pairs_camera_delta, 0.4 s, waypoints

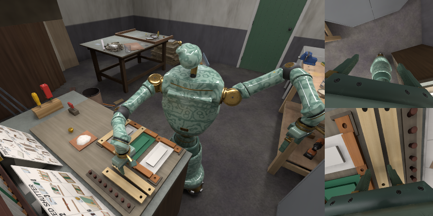R -183 308 823, -1 80 60, -58 48 -66, 46. L 620 182 782, -2 80 61, -91 24 -34, 110. Base. Camera 827, 1 -80 -61

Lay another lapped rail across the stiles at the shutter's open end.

R: position x=-1 y=+30 z=+22 rotation rx=+0.5 ry=+0.5 rz=+0.2 | L: position x=+0 y=+0 z=+0 | base forward=+0 left=+0 turn_left=+0.0
